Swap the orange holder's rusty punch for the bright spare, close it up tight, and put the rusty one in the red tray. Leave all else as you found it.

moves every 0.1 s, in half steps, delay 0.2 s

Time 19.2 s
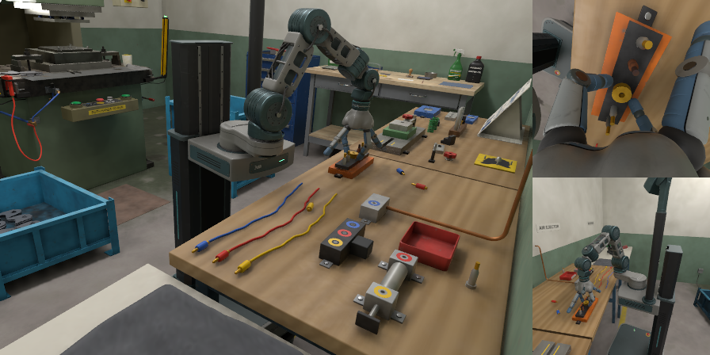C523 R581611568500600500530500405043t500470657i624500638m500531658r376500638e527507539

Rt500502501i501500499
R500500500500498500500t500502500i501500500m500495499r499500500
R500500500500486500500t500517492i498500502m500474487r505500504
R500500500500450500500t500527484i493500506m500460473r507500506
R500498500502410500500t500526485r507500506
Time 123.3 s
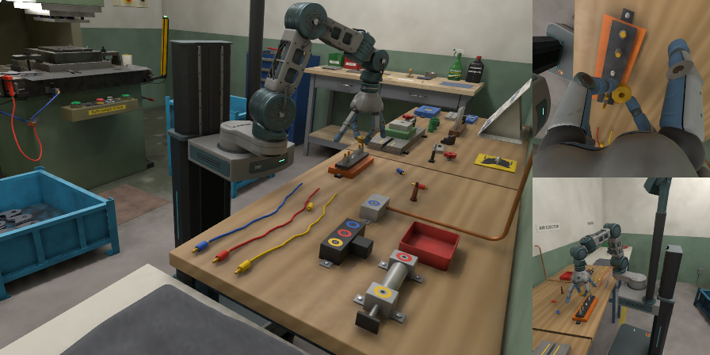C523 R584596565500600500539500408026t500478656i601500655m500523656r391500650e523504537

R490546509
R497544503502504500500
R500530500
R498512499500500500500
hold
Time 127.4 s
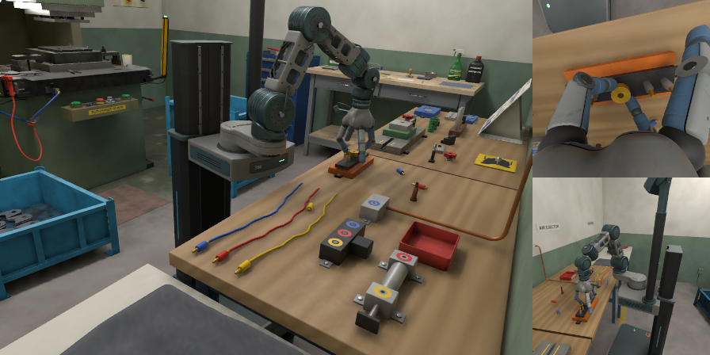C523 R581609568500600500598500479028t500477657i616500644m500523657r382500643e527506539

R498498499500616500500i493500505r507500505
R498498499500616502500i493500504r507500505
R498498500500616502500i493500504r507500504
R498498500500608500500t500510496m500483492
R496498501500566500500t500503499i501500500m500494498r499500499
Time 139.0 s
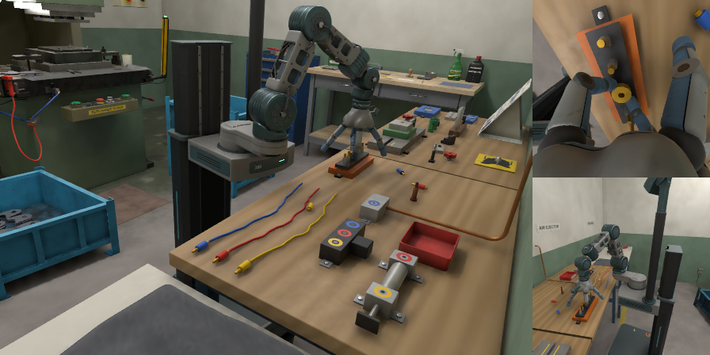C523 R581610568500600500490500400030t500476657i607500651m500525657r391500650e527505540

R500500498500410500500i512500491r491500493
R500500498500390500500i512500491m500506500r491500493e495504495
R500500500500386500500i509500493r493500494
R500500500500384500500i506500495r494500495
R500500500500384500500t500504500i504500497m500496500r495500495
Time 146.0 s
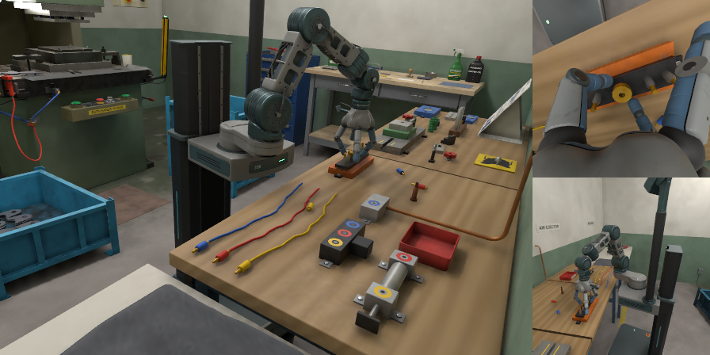C523 R581610568500600501600500503043t500468657i624500638m500530657r376500638e527507539

R500500500t500504500m500498501
R500500500500500500500t500502501i501500499m500505502r499500499
R500500500498512500500t500503501
R500500500500550500500t500504500
R500500500500592500500t500509496i497500503m500482493r503500503
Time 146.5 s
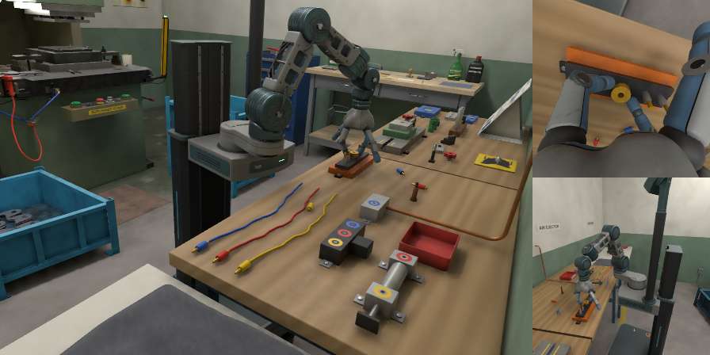C523 R581610568500600500591500541036t500473657i624500638m500528657r376500638e527507539

R500500498500612500500t500502500i500500501m500495500r500500501
R500500500500616500500t500499501m500497501
R500500500500616500500t500507497i499500501m500491496r501500501
R500500500500616500500t500517491i496500504m500476487r504500504
R500500500500614500500t500520489i493500506m500472483r507500506
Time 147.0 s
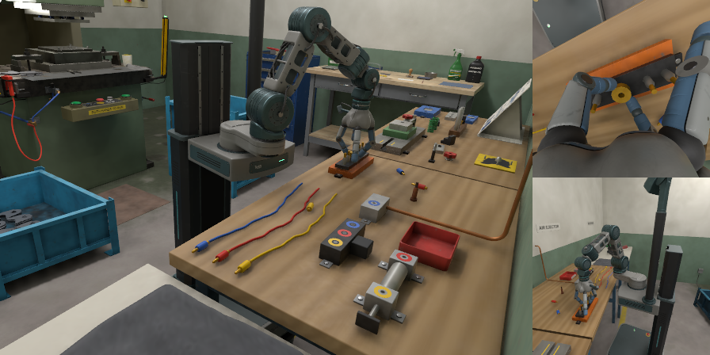C523 R581610568500600500591500458031t500476658i624500638m500526658r376500638e527506539

R500498498500614500500t500516491i493500506m500475486r507500506
R500498498500616500500t500517492i493500506m500475486r507500506
R500498498500608500500t500513494i496500503m500480490r504500503
R498498499500568500500t500505498i501500499m500493497r499500499
Rt500499500i504500497m500501500r496500497
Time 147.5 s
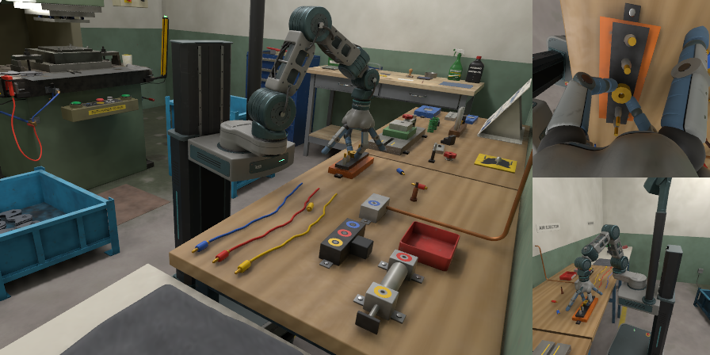C523 R581610568500600500510500400027t500478656i615500646m500524656r385500646e528506540

R498498500500500500500t500497500m500503500
R498498500500486500500t500496500m500505500e495504497
R500500500500448500500t500489500i504500497m500511500r496500497
R500500498500410500500i505500496r495500496
R500500500500388500500t500493501i505500496m500506501r495500496
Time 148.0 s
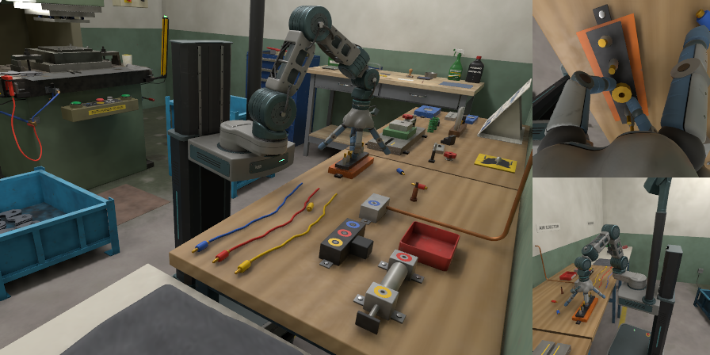C523 R581610568500600500497500400035t500474656i618500643m500528657r382500644e527506539

R500500500500384500500
R500500500500384500500i502500498r498500498
R500500500500384500500t500505500m500495500r498500498
R500500500500384500500i501500499
R500500500500386500500t500505500m500495500r499500499
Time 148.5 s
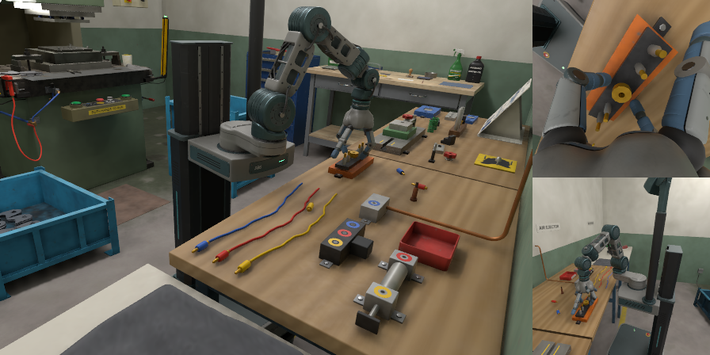C523 R581610568500600500583500444052t500465657i623500639m500536658r377500639e527506539

R500500500500386500500t500506498i499500500m500489497r501500501
R500500500500392500500t500501500i501500499m500499500r501500500
R500498500500430500500i501500499m500500501r500500499
Rm500503501r499500499
hold
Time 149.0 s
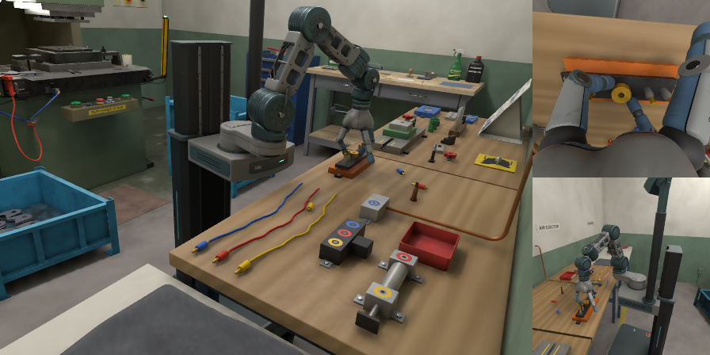C523 R581610568500600501592500539036t500472657i624500638m500527657r377500639e527506539

hold
R500500500500502500500t500505500m500495500
R500500500500504500500
R500500500500506500500t500505500
R500500500500512500500t500503499i499500501m500496498r501500501
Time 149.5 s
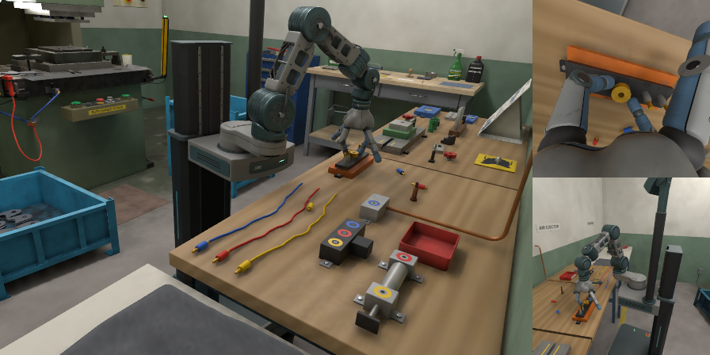C523 R581610568500600500591500542033t500474657i624500638m500526657r376500638e527506539

R500500500500550500500t500509496i495500504m500485493r505500504
R500500500500590500500t500516492i493500506m500475487r507500506
R500500500500610500500t500515492i493500506m500476487r507500506e497506497
R498500500500616500500t500515492i493500505m500476487r507500505
R498500500500616500500i493500505r507500505
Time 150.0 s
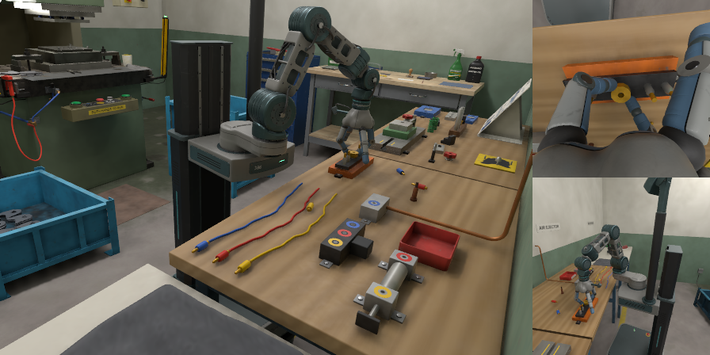C523 R581610568500600500599500489026t500478656i619500643m500522656r381500643e527506539

R498500500500616500500t500515493i493500505m500475487r507500505
R498498500500616500500t500516492i493500505m500474486r507500505
R498498500500616500500i493500505r507500505
R498500500500614502500i493500504r507500504
R498500500502606500500t500512495m500480490
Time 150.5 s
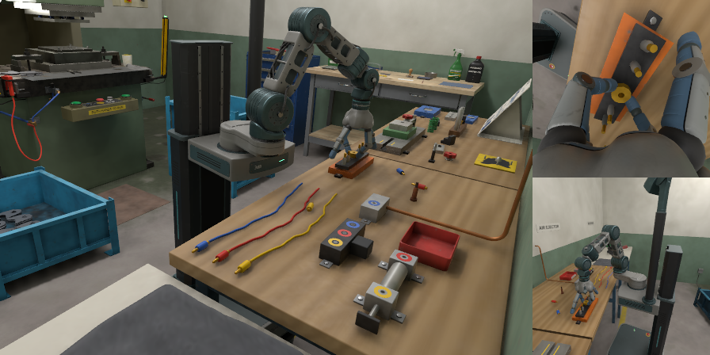C523 R581610568500600499539499408026t500478656i608500650m500523656r392500650e527506539

R498498500502566500500t500504498i501500499m500493497r499500499
Rt500499500i505500497m500501500r495500497
R498500500500500500500t500497500m500503500
R498500500500488500500t500495500m500505500
R500500500500450500500t500489500i508500494m500511500r492500494
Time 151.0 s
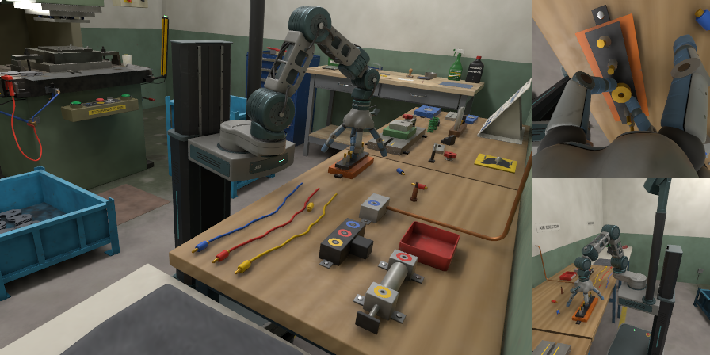C523 R581610568500600500491500400030t500476656i608500650m500525657r392500650e527506539

R500500500500410500500t500490501i511500492r489500492
R500500498500388500500i511500492r489500492
R500500498500384500500i508500494r492500494
R500500500500384500500i505500495m500501501r495500495
R500500500500384500500t500504501i504500497m500497501r496500497
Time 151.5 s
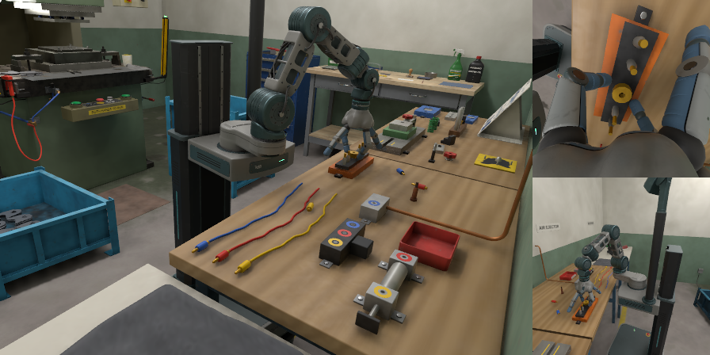C523 R581610568500600500562500421052t500465657i621500641m500536657r379500641e527506539

R500498500500386500500
R500498500500386500500t500505500m500495500
R500500500500384500500t500504499m500494499
R500500500500392500500t500510496i497500503m500485494r503500503
R500500500500434500500t500505500i499500500m500495500r501500500
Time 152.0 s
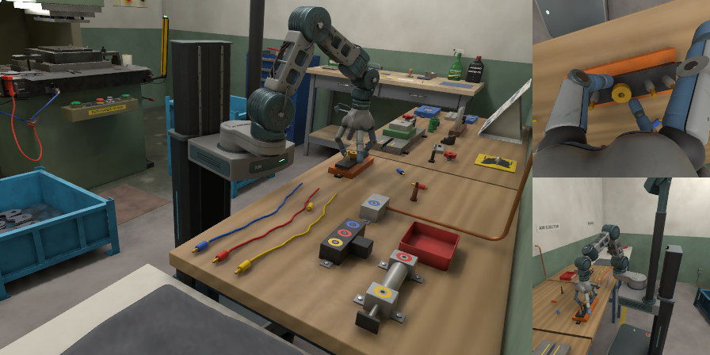C523 R581610568500600501599500514042t500470657i624500638m500531658r376500638e527506539

Rm500498501
R500500500498500500500t500498501m500500501
R500500500498512500500t500513494i498500501m500479490r501500501
R500500500500550500500t500524487i495500504m500464478r505500504
R500500500500592500500t500526485i493500506m500462474r507500506e495506495
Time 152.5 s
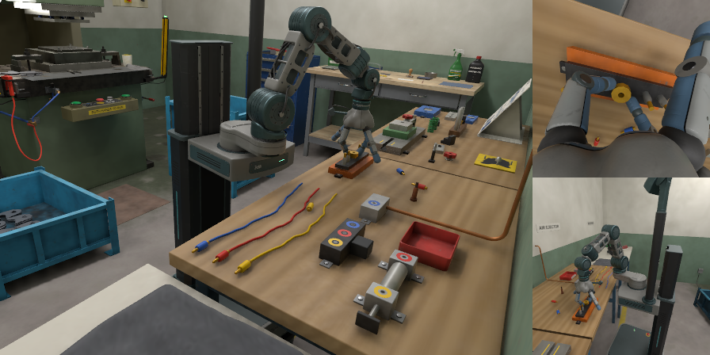C523 R581610568500600500592500539028t500476656i623500639m500524656r377500639e527506539

R500500500500612500500t500524487i493500505m500464476r507500506
R498498500500616500500t500522488i493500505m500466478r507500505
R500498500500616500500t500521488i493500505m500467478r507500505
R500498500500616500500t500520489i493500505m500467479r507500505
R498498499500616500500i493500505m500468480r507500505
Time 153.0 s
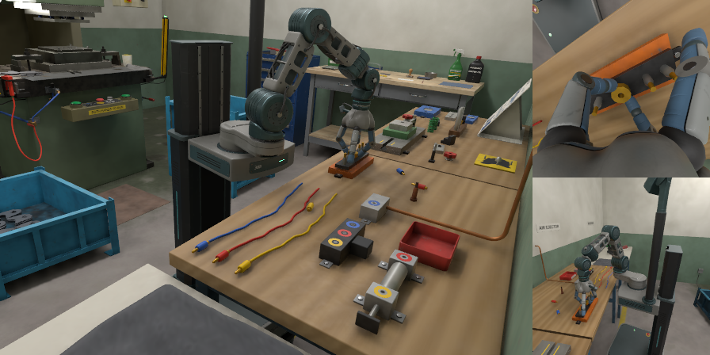C523 R581610568500600500586500449025t500478655i613500647m500522656r387500647e527507539

R498500500500616500500i493500504r507500505
R498498500500614500500i493500504r505500503
R498498500500606500500t500515492m500475486r502500501
R498500500500568500500t500505498i501500500m500491496r498500499
R498498500500524500500t500499500i504500498m500501500r497500498
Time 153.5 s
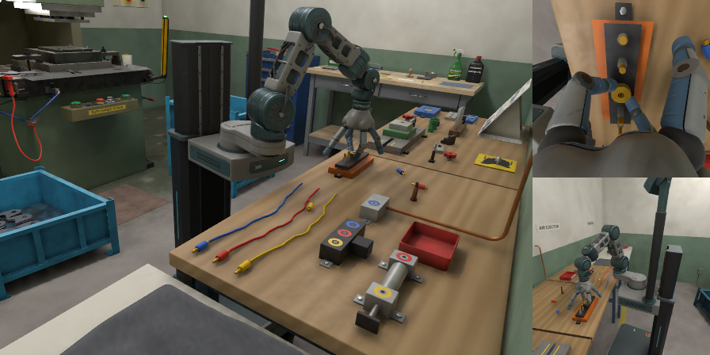C523 R581610568500600500501500400026t500478655i603500653m500522656r395500653e527506540

R498498500500498500500t500497500m500503500
R498500500500486500500t500495500m500505500
R498500500500450500500t500489501i509500494m500510501r494500496
R500500500500410500500i513500491m500510501r490500493
R500500500500388500500i513500490m500507501r492500494
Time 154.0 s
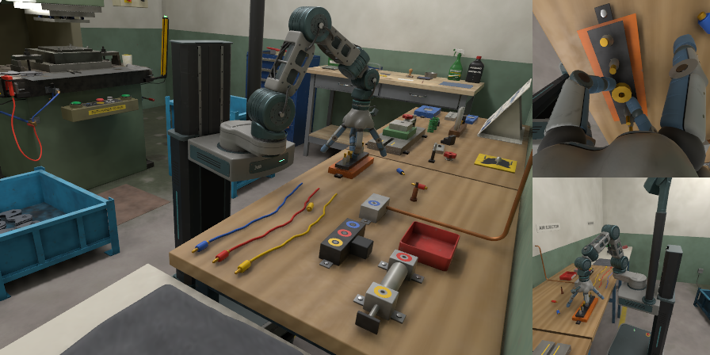C523 R581610568500600500505500400038t500471656i608500650m500528656r391500650e527506540

R500500500500384500500t500498501i510500492r494500496
R500500500500384500500r494500495
R500500500500386500500t500504500i504500496m500495500r492500493
R500500500500386500500t500505500
R500500498500384500500t500505500
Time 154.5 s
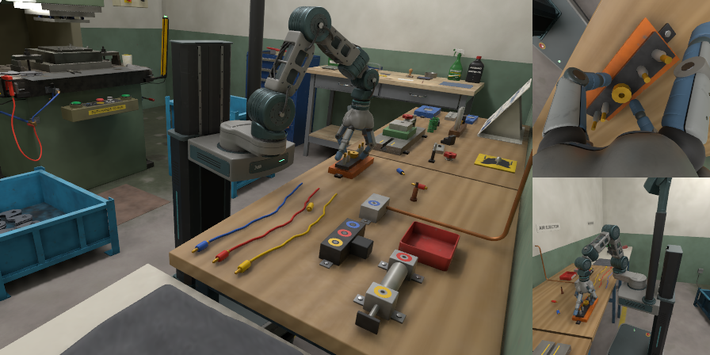C523 R581610568500600500588500453050t500466657i623500639m500534657r380500642e527506540

R500500498500384500500t500507498i499500500m500490497r500500499
R500498500500392500500t500501500i500500499m500499500r500500499
R500498500500432500500
R500500500500474500500i501500499
Ri499500501r499500500
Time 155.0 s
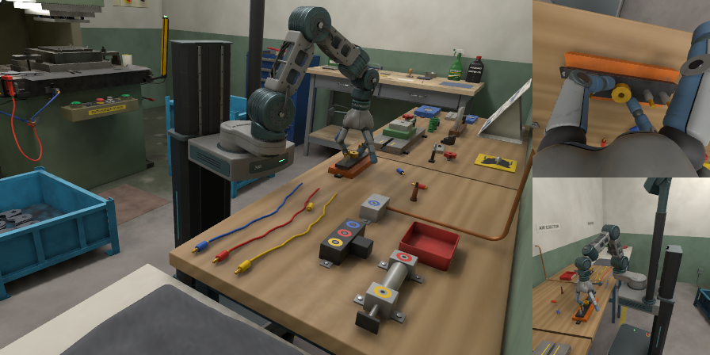C523 R581610568500600500591500542038t500471657i623500638m500528657r377500638e527506539

hold
Ri500500501r500500501
Rt500505500i501500500m500496500
R500500500500504500500
Rt500505500m500496500
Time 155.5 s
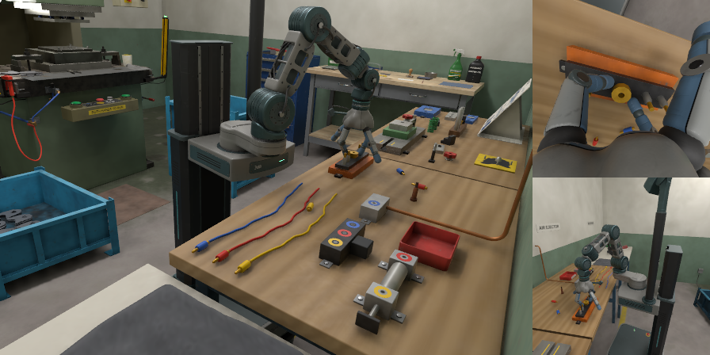C523 R581610568500600500590500543038t500471657i624500638m500529657r376500638e527506539

R500500500500506500500t500501500m500499500
R500500500500530500500t500509496i498500502m500485494r501500501e497508497
R500500500500572500500t500518491i495500504m500473486r505500504
R500500500500602500500t500521489i493500506m500469482r507500506
R500498500500614500500t500517491i493500506m500472484r507500506
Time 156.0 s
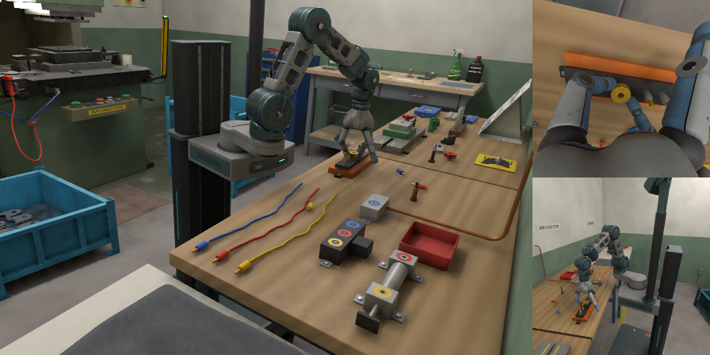C523 R581610568500600500598500519027t500477656i622500640m500524657r378500640e527507539

R500498500500616500500i493500505m500473485r507500505
R500498500500616500500t500516492i493500505m500474486r507500505
R500498500500616500500i493500505r507500505
R498498499500616500500i493500505m500475486r507500505
R498498499502614500500i493500505r507500505
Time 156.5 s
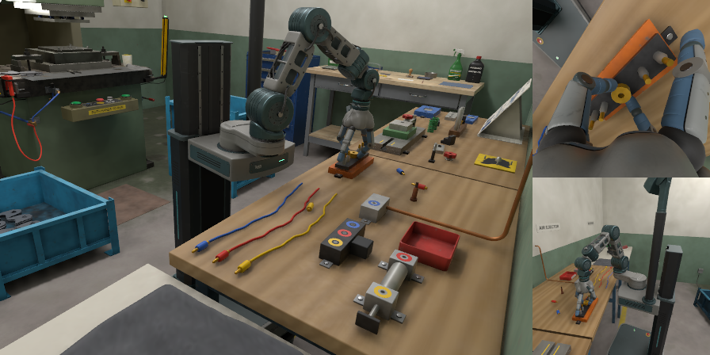C523 R581611568500600500566499425026t500478656i612500648m500523656r388500648e527507540

R498498500502614500500t500515493i494500504
R498498500500590500500t500508497i499500500m500487494r501500500
R498498500500544500500t500500499i504500497m500499500r496500498
R498498500500508500500t500498500m500502500
R498498500500496500500t500496500m500504500
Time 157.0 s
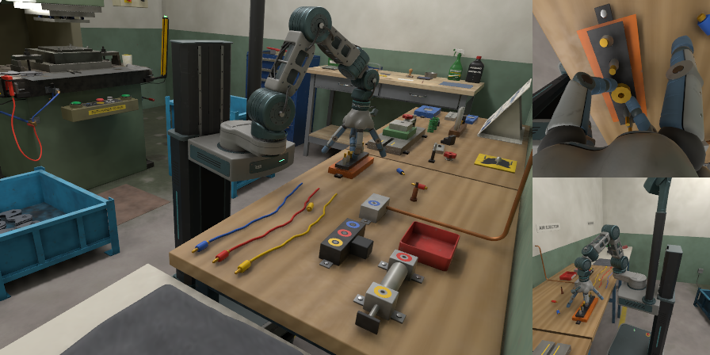C523 R581611568500600500490500401028t500477656i606500652m500524657r394500652e527506540

R498500500500470500500t500490500i505500496m500510500r495500496
R500500500500428500500t500489500i510500493m500510500r491500493
R500500498500396500500t500492501i511500492r491500493
R500500500500386500500i510500492r491500493
R500500500500384500500
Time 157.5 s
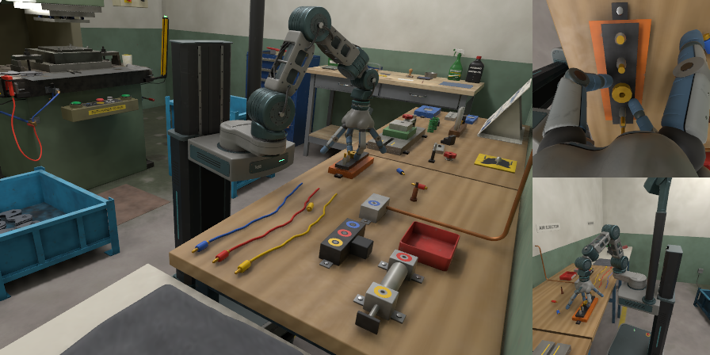C523 R581610568501600500534500406050t500465657i617500644m500534657r384500645e527506540

R500500500500384500500i504500497r495500495
R500500500500384500500t500505500m500496500
R500500500500386500500
R500500500498386500500t500505500i501500499e498508499
R500500500498386500500m500496500r499500499
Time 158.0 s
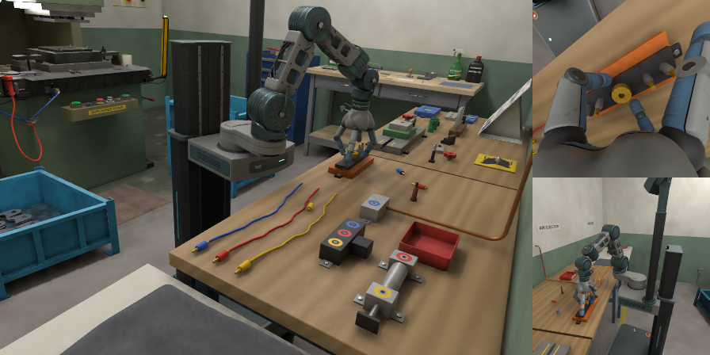C523 R581611568500600501598500483046t500468657i623500639m500533657r377500639e527506539

R500498498500410500500t500507497i499500500m500489496r501500500
Rt500504500i500500499m500497500r499500499
Rt500503501m500498501
R500500500500504500500t500501501i501500499m500500502r499500499
R500500500500530500500t500503500m500498501
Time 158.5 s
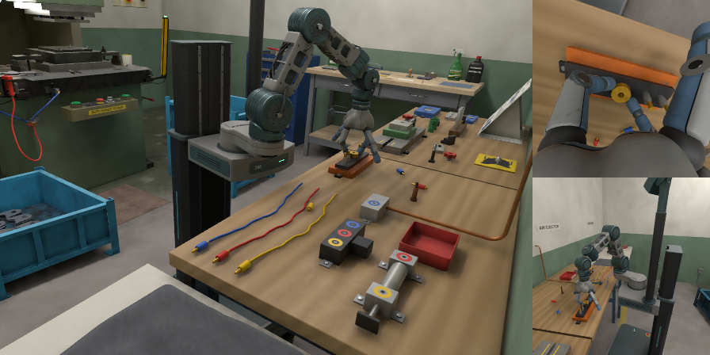C523 R581610568500600500591500542034t500474657i623500638m500527656r376500638e527507539

R500500500500572500500t500503500m500496500
R500500500500604500500t500509496i499500501m500487494r502500502
R500500500500614500500t500517491i497500503m500474486r506500505
R500500500500616500500t500517491i494500505r507500506
R500500500500616500500i493500505m500475487r507500505
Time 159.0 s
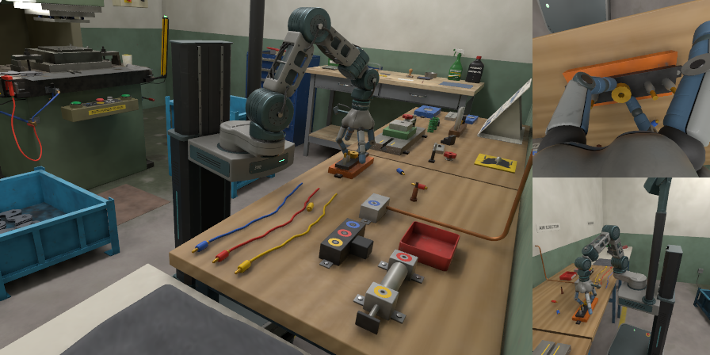C523 R581611568500600500598500478028t500477656i623500639m500524656r378500640e527507539

R500498500500616500500t500518491i493500505m500473485r507500505
R500498500500616500500i493500505m500472484r507500505
R500498500500616500500i494500504r507500505
R500498500502616500500i494500504r507500505
R498498499502588500500t500509496i499500501m500485493r502500501
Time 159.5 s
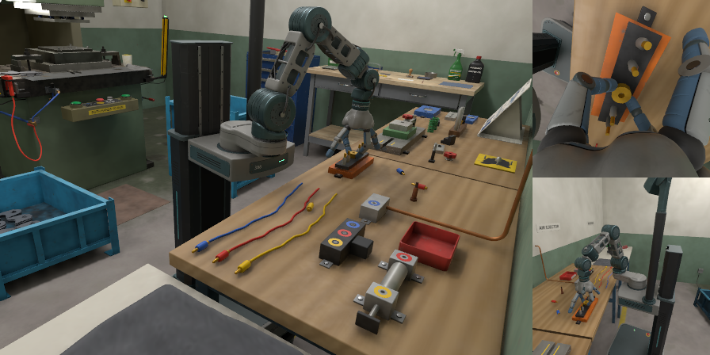C523 R581611568500600499529499404027t500478656i613500646m500524656r388500648e528506540

R498498499500542500500t500499500i503500498m500499500r496500497
R498498500500508500500t500498500i504500497m500502500
R498500500500496500500t500497500m500504500
R498500500500470500500t500491500i504500497m500510500r495500497
R500500500500428500500t500489500i505500497m500511500r493500495
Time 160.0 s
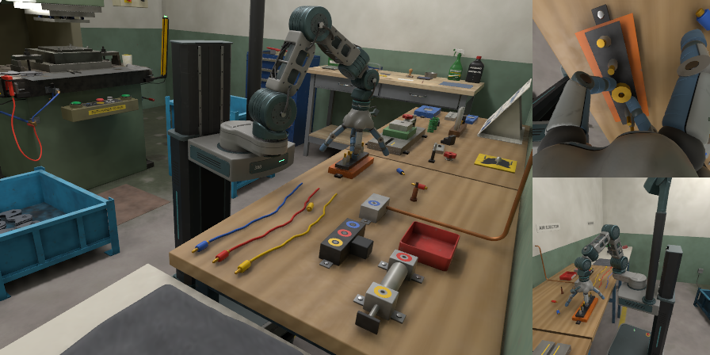C523 R581611568500600500491500400032t500475656i614500645m500526657r387500647e527506540

R500500500500396500500t500492501m500507501r493500495
R500500500500386500500i504500497r493500495
R500500500500384500500i505500496r495500496e497506497
R500500500500384500500
R500500498500386500500t500505500i504500497m500495500r498500498
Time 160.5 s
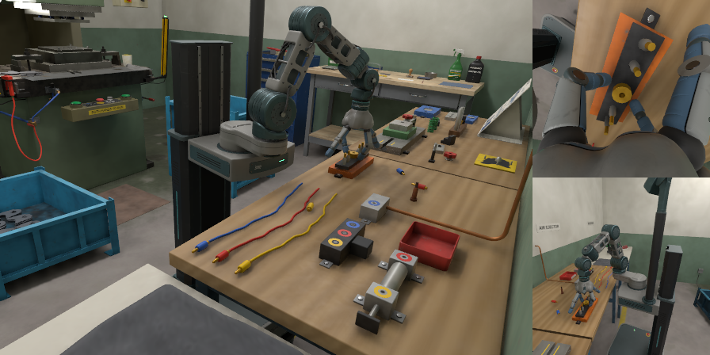C523 R581611568500600500570500428052t500465657i620500641m500535658r378500640e527506539

R500498500500386500500r499500499
R500500500500384500500t500505500m500495500
R500500500500384500500t500507498i498500502m500489497r501500501
R500500500500410500500t500501500i499500500m500499500r500500499
R500500500498454500500m500501500r500500499
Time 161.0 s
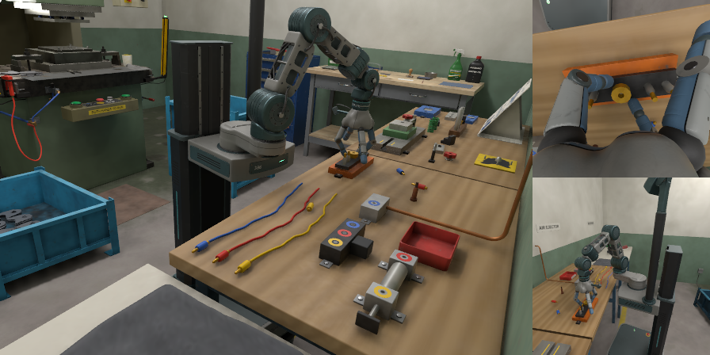C523 R581611568500600501597500524039t500471657i624500638m500529657r376500638e527507539

Ri501500499r499500499
R500500500500500500500
Rr500500501
hold
Rt500505500m500496500
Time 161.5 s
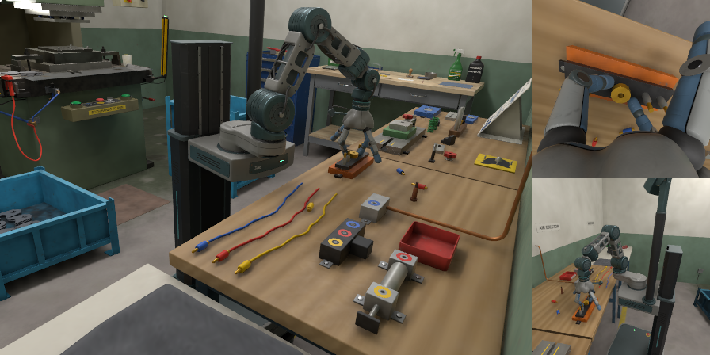C523 R581611568500600500590500543040t500471657i624500638m500530657r375500638e527507539

R500500500500502500500
R500500500500504500500t500505500m500496500
R500500500500506500500t500503500m500496500
R500500500500512500500t500506497i498500502m500491496r501500501
R500500500500548500500t500512494i493500506m500482491r504500504
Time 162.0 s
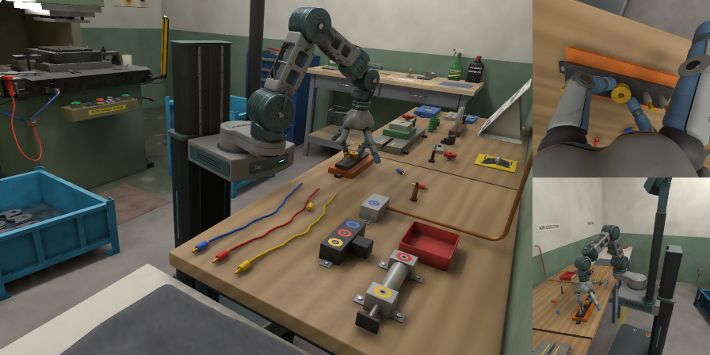C523 R581611568500600500591500541031t500476658i624500638m500526657r376500638e527507539

R500500500500590500500t500510495m500486493r507500506
R500498500500612500500i493500506m500486494r507500506
R500498500500616500500t500511495i493500505m500482492r507500506
R500498500500616500500t500513493i493500505m500479489r507500505
R500498500500616500500t500515492i493500505m500476487r506500505e497504497
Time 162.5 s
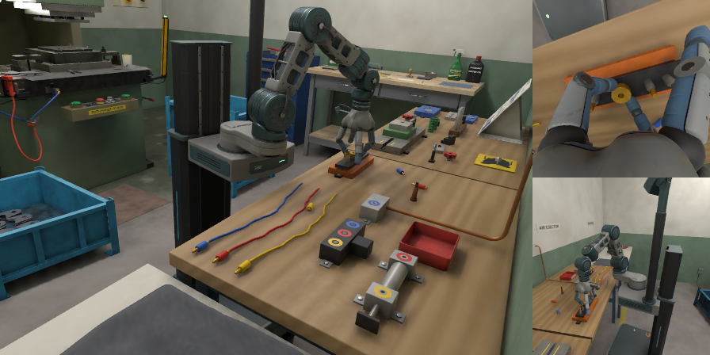C523 R581611568500600500595500468027t500478656i616500645m500524656r384500645e528506540

R500498500500616500500t500516492i493500505m500475486r505500504
R498498499500616500500t500517492i493500505m500474485r506500504
R498498500500614500500i494500504m500473485r502500502
R498498499500606500500t500513494i497500501m500479489
R498498499500568500500t500504498i502500499m500493497r498500499
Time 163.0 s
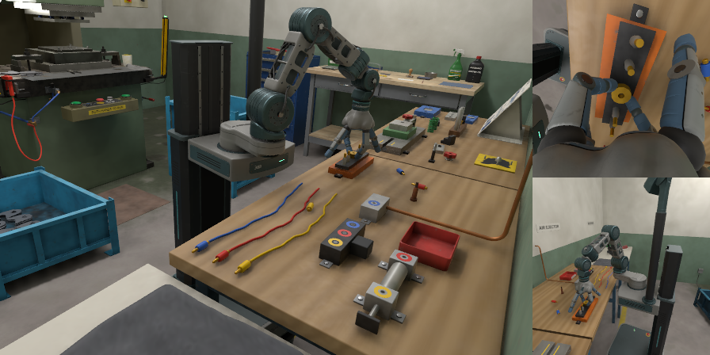C523 R581611568500600500520500402026t500478656i606500652m500523656r392500651e527506540

R498498500500524500500t500499500i504500498m500501500
R498498500500500500500t500497500m500503500
R498498500500486500500t500495500m500505500
R500498500500450500500t500489500i505500496m500510500r493500495
R500500500500410500500t500490501i506500496m500509501r490500492
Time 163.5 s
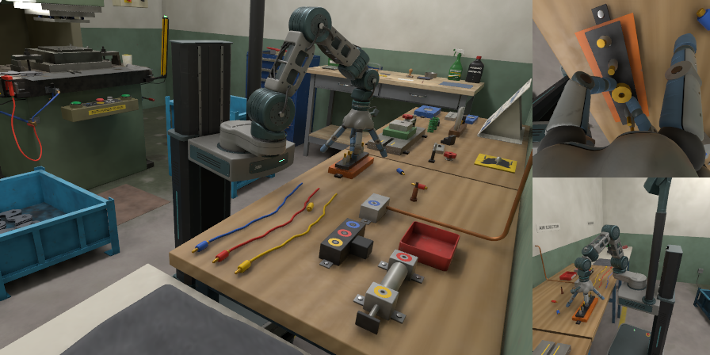C523 R581611568500600500494500400033t500475656i608500651m500526656r390500650e527506540

R500500498500388500500i512500491r490500492
R500500500500384500500r491500493
R500500500500384500500i509500493
R500500500500384500500t500504500i506500495m500495500r496500496
R500500500500386500500m500495500
